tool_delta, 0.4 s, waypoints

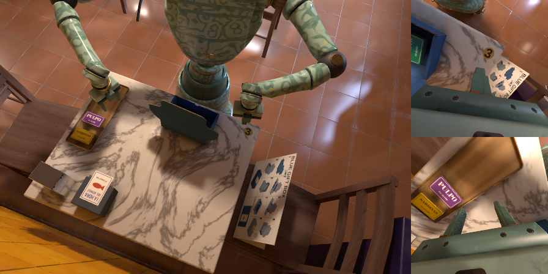R -316 1012 577, 1 100 -1, 66 0 75, 64. L 246 980 499, 10 100 -1, 99 -10 -14, 0. Base. Camera 1857, 8 92 39, 100 -8 0

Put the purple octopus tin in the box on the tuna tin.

R538413512501501460500 L500500500 B500500500
